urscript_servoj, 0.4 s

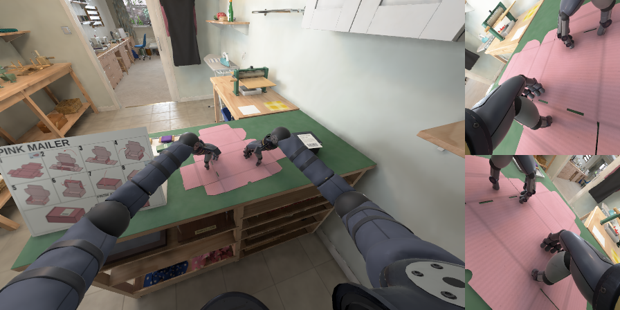R joints 43 36 -33 83 52 -68 -6, 640 -249 17, 2 -1 -100, 89 46 1, 54, tips 16 16 124, 21 85 125, 4 84 126, -12 86 122, -27 87 109. L joints 62 4 -59 59 45 -61 9, 670 -50 18, 1 0 -100, -80 60 0, 56, tips 12 -14 125, 21 -84 125, 5 -84 126, -13 -85 122, -27 -87 109. Torso joints 679. Base. Head -14 42. Camera 128 -19 547, 72 -18 -67, -24 -97 0
servoj([0.7452, 0.6302, -0.5710, 1.4545, 0.9112, -1.1840, -0.0984]) # right
rq_move(113) # right
set_thumb([0.016, 0.016, 0.124]) # right
set_index([0.021, 0.085, 0.125]) # right
set_middle([0.004, 0.084, 0.126]) # right
set_ring([-0.012, 0.086, 0.122]) # right
set_little([-0.027, 0.087, 0.109]) # right
servoj([1.0825, 0.0678, -1.0279, 1.0336, 0.7925, -1.0599, 0.1588]) # left
rq_move(108) # left
set_thumb([0.012, -0.014, 0.125]) # left
set_index([0.021, -0.084, 0.125]) # left
set_middle([0.005, -0.084, 0.126]) # left
set_ring([-0.013, -0.085, 0.122]) # left
set_little([-0.027, -0.087, 0.109]) # left
set_torso([0.679])
set_base([0.000, 0.000, 0.0000])
set_head([-0.2434, 0.7331])

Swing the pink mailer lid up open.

servoj([0.5728, 0.7216, -0.5300, 1.7091, 0.7951, -1.2115, 0.1704]) # right
rq_move(65) # right
set_thumb([0.022, -0.004, 0.124]) # right
set_middle([0.004, 0.083, 0.125]) # right
set_ring([-0.012, 0.085, 0.122]) # right
servoj([1.0371, 0.0970, -1.0398, 1.1122, 0.8511, -1.0588, 0.0593]) # left
rq_move(65) # left
set_thumb([0.020, 0.001, 0.124]) # left
set_middle([0.005, -0.083, 0.126]) # left
set_ring([-0.013, -0.086, 0.122]) # left
set_torso([0.677])
set_base([0.000, 0.000, -0.0001])
set_head([-0.2451, 0.7317])
